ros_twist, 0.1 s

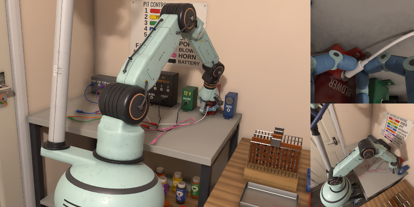R 597 -88 27, 35 16 -92, -40 92 1, 8, tips 0 -16 132, 9 6 130, -8 5 131. Base. Camera -882 -491 529, 87 39 -30, 42 -90 4

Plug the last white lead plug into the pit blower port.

twist: {linear: {x: 0.006, y: 0.025, z: 0.025}, angular: {x: 0.07, y: -0.20, z: 0.02}}
gripper: {position: 0.000}
thumb: {thumb_x: 0.000, thumb_y: 0.000, thumb_z: 0.000}
index: {index_x: 0.000, index_y: 0.000, index_z: 0.000}
middle: {middle_x: 0.000, middle_y: 0.000, middle_z: 0.000}
cmd_vel: {linear: {x: 0.000, y: 0.000}, angular: {z: 0.00}}
